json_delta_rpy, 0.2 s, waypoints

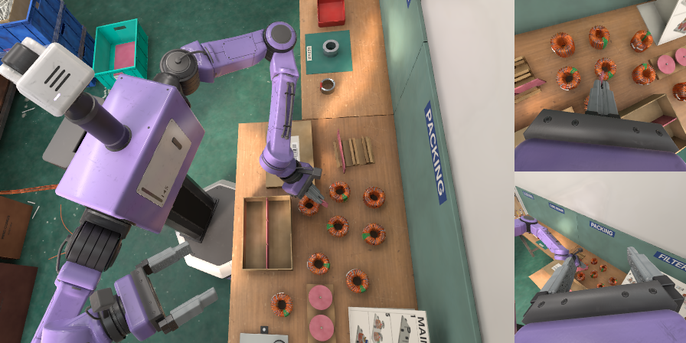R 377 -206 581, 58 76 -29, 81 -51 29, 94. L 497 99 150, 59 -14 -79, -22 -98 1, 2. Base. Camera 582 -177 1165, -26 27 -92, 92 35 -16

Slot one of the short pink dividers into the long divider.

{"right": {"position": {"x": -0.1, "y": 0.0, "z": 0.0}}, "left": {"position": {"x": -39.6, "y": -33.3, "z": -6.0}, "rotation": {"roll": 0.5, "pitch": 0.5, "yaw": 13.0}, "grip": 0.00}}
